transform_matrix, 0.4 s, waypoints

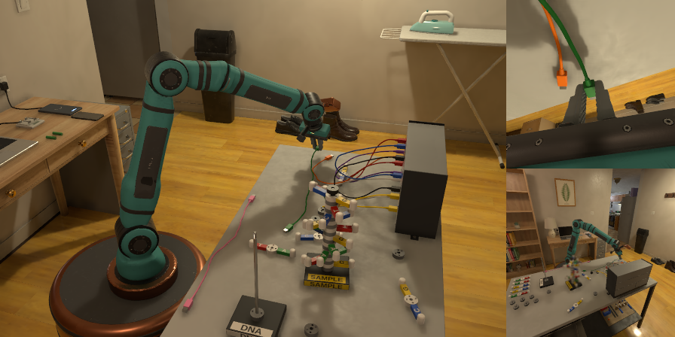R 603 535 49, 7 41 -91, -98 19 0, 15. Base. Camera 917 -1151 897, -29 82 -49, 95 32 -2
matrix: -0.170 -0.983 0.073 0.603 -0.895 0.185 0.405 0.535 -0.412 0.003 -0.911 0.049; gripper: 0.015
base: 0.000 0.000 0.000

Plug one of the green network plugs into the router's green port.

matrix: -0.479 -0.869 0.126 0.590 -0.842 0.495 0.214 0.479 -0.248 -0.003 -0.969 0.199; gripper: 0.000
